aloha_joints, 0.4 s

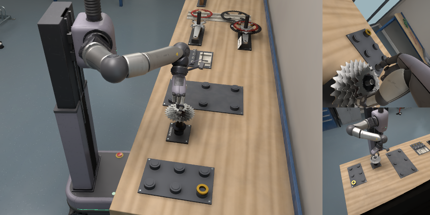R joints 132 65 49 119 -101 -110 139, 408 -316 145, 0 -1 -100, -9 -100 1, 46, tips 12 -1 104, 12 79 105, 5 36 62, -8 34 55. Torso joints 776. Base. Camera 342 -1313 916, -1 79 -62, 100 1 0
[2.304, 1.141, 0.855, 2.073, -1.755, -1.925, 2.423, 0.57, 0.012, -0.001, 0.104, 0.012, 0.079, 0.105, 0.005, 0.036, 0.062, -0.008, 0.034, 0.055, 0.776, 0.000, 0.000, 0.000]

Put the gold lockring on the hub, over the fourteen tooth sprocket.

[2.507, 1.173, 0.632, 1.836, -1.889, -1.679, 1.911, 0.44, 0.012, 0.007, 0.104, 0.012, 0.070, 0.105, 0.005, 0.036, 0.062, -0.008, 0.034, 0.055, 0.776, 0.000, 0.000, 0.000]
